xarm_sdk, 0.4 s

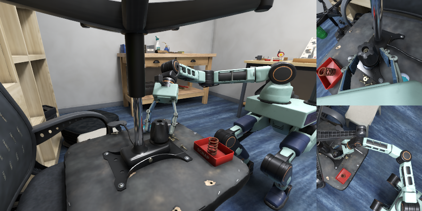R 706 -43 624, 48 52 -70, 74 -67 1, 77. Base. Camera 942 390 886, -45 -83 -33, -88 47 0
arm.set_servo_cartesian([705.7, -42.7, 624.4, 179.0, -45.3, 48.7])
arm.set_gripper_position(472)
base.move(0.0, 0.0, 0.0)

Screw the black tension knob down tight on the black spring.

arm.set_servo_cartesian([707.6, -42.3, 624.3, 178.6, -46.3, 66.2])
base.move(0.0, 0.1, 0.0)
